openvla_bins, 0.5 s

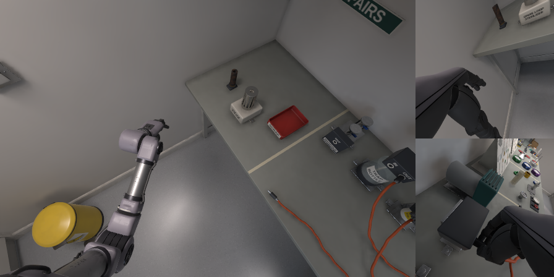R 714 270 651, -6 13 99, 49 87 -9, 8, tips 14 35 124, 21 59 127, 5 57 127, -12 43 56, -28 40 51. L -208 -4 853, 0 39 92, -24 89 -38, 96, tips 15 12 123, 26 -105 124, 5 -106 125, -16 -106 122, -40 -102 103. Base. Camera 827, 0 -39 -92

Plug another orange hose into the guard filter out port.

128 126 126 128 128 128 73 125 96 139 130 152 133 128 151 134 128 126 135 129 127 134 128 128 128 128 128 128 255 128 128 128 128 128 128 128 128 128 128 128 128 128 128 128 128 128 128
